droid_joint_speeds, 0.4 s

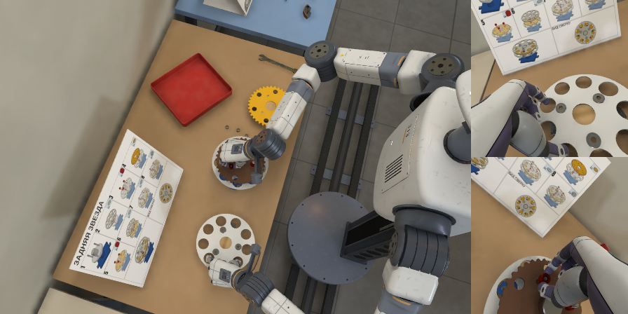R joints 59 17 -85 96 25 -78 76, 539 33 122, 0 1 -100, 99 12 0, 5, tips 15 33 124, 16 61 125, 7 44 69, -10 40 61, -21 39 55. L joints -7 55 -17 107 39 -40 45, 472 326 55, 5 -33 -94, -99 -16 0, 48, tips 15 -3 125, 15 -90 126, 6 -43 74, -10 -40 66, -22 -39 60. Torso joints 822. Base. Camera 446 436 1321, 7 -34 -94, -95 -30 4

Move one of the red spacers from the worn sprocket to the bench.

[0.04, 0.01, 0.05, 0.05, 0.05, -0.07, -0.03, 1.00, 0.000, 0.000, 0.000, 0.000, 0.000, 0.000, 0.000, 0.000, -0.006, 0.000, 0.002, -0.002, 0.000, 0.001, -0.004, 0.00, 0.00, 0.00, 0.00, 0.00, 0.00, 0.00, 0.50, 0.000, 0.000, 0.000, 0.000, 0.000, 0.000, 0.000, 0.000, 0.000, 0.000, 0.000, 0.000, 0.000, 0.000, 0.000, 0.000, 0.000, 0.000, 0.000]
